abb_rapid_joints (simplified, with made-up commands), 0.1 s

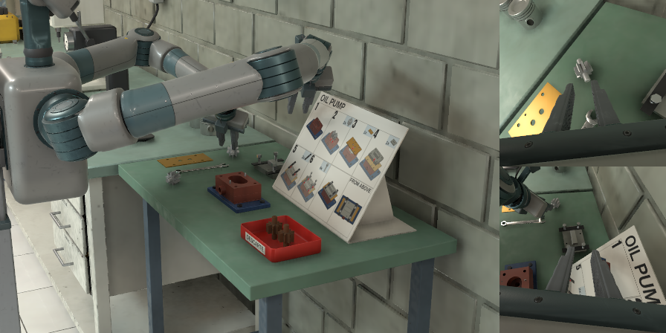R joints 109 28 -105 83 -52 45 149, 729 11 235, 20 68 -71, 96 -28 0, 30. L joints 98 35 -110 107 62 -103 115, 655 319 63, 30 59 -75, 73 -65 -22, 30. Torso joints 648. Camera -258 -1834 756, 40 86 -31, 91 -42 0
T_ROB_R: MoveAbsJ [108.6,27.9,-104.9,83.1,-51.8,45.3,149.5], v10, fine, tool0;
T_ROB_R: g_MoveTo 29.9;
T_ROB_L: MoveAbsJ [97.7,35.2,-109.9,107.1,62.0,-102.8,115.2], v10, fine, tool0;
T_ROB_L: g_MoveTo 30.4;
Set_torso [647.6];

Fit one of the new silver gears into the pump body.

T_ROB_R: MoveAbsJ [108.8,27.9,-104.9,83.0,-51.7,45.5,149.5], v10, fine, tool0;
T_ROB_L: MoveAbsJ [97.5,32.9,-112.3,105.9,60.3,-102.7,133.1], v100, fine, tool0;
Set_torso [645.4];
